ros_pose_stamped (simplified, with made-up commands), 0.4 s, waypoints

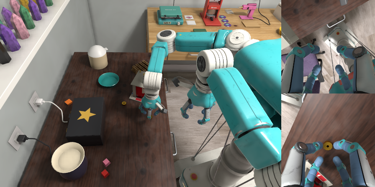R 441 -240 43, 0 0 -100, 90 -44 0, 34, tips 0 -24 123, 24 0 123, 0 24 123, -24 0 123. L 358 -42 262, 0 1 -100, 0 -100 -1, 49, tips 0 32 123, 31 0 123, 0 -31 123, -31 0 123. Camera 650 272 775, -20 -65 -73, -96 29 1
right_pose: {position: {x: 0.4407, y: -0.2396, z: 0.0433}, orientation: {x: 0.850, y: 0.527, z: 0.000, w: 0.001}}
right_gripper: {position: 0.0339}
right_thumb: {thumb_x: 0.0000, thumb_y: -0.0236, thumb_z: 0.1234}
right_index: {index_x: 0.0236, index_y: 0.0000, index_z: 0.1234}
right_middle: {middle_x: 0.0000, middle_y: 0.0237, middle_z: 0.1230}
right_ring: {ring_x: -0.0236, ring_y: 0.0000, ring_z: 0.1230}
left_pose: {position: {x: 0.3579, y: -0.0415, z: 0.2623}, orientation: {x: -1.000, y: 0.000, z: -0.001, w: 0.003}}
left_gripper: {position: 0.0495}
left_thumb: {thumb_x: 0.0000, thumb_y: 0.0316, thumb_z: 0.1232}
left_index: {index_x: 0.0313, index_y: 0.0000, index_z: 0.1231}
left_middle: {middle_x: 0.0000, middle_y: -0.0313, middle_z: 0.1232}
left_ring: {ring_x: -0.0313, ring_y: 0.0000, ring_z: 0.1232}

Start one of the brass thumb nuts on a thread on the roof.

right_pose: {position: {x: 0.4404, y: -0.2397, z: 0.0268}, orientation: {x: 0.846, y: 0.533, z: 0.000, w: 0.000}}
right_gripper: {position: 0.0335}
right_thumb: {thumb_x: 0.0000, thumb_y: -0.0231, thumb_z: 0.1236}
right_index: {index_x: 0.0234, index_y: 0.0000, index_z: 0.1238}
right_middle: {middle_x: 0.0000, middle_y: 0.0242, middle_z: 0.1229}
right_ring: {ring_x: -0.0240, ring_y: 0.0000, ring_z: 0.1231}
left_pose: {position: {x: 0.3576, y: -0.0415, z: 0.2623}, orientation: {x: -1.000, y: 0.000, z: -0.001, w: 0.003}}
left_gripper: {position: 0.0497}
left_thumb: {thumb_x: 0.0000, thumb_y: 0.0312, thumb_z: 0.1228}
left_index: {index_x: 0.0315, index_y: 0.0000, index_z: 0.1233}
left_middle: {middle_x: 0.0000, middle_y: -0.0315, middle_z: 0.1233}
left_ring: {ring_x: -0.0315, ring_y: 0.0000, ring_z: 0.1233}
